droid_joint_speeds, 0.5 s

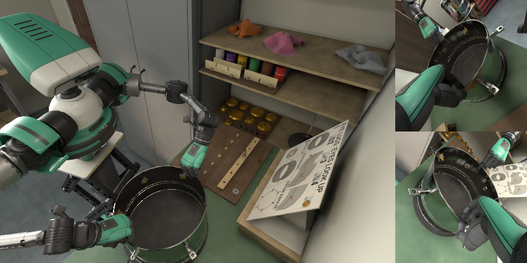R joints 83 99 -79 124 112 -59 -48, 372 -313 149, 13 -7 -99, 42 91 -1, 0, tips 17 39 106, 19 52 109, 6 44 65, -9 40 59, -21 40 53. L joints 82 21 -68 76 104 -80 -65, 494 -33 168, 16 -6 -99, 42 91 1, 0, tips 16 -43 123, 16 -54 126, 6 -45 63, -10 -41 57, -22 -42 51. Torso joints 346. Base. Camera 664 -488 833, -23 70 -68, 95 32 0

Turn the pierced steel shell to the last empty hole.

[0.00, -0.49, 0.04, -0.66, 0.26, -0.44, -0.77, 1.00, 0.000, 0.000, 0.000, 0.000, 0.000, 0.000, 0.000, 0.002, -0.003, -0.001, 0.002, -0.002, -0.001, 0.001, -0.002, -0.01, 0.43, -0.10, 0.83, -0.34, 0.39, 1.05, 1.00, 0.000, 0.000, 0.000, 0.000, 0.000, 0.000, 0.000, 0.000, 0.000, 0.000, 0.000, 0.000, 0.000, 0.000, 0.000, -0.001, 0.000, 0.000, 0.000]
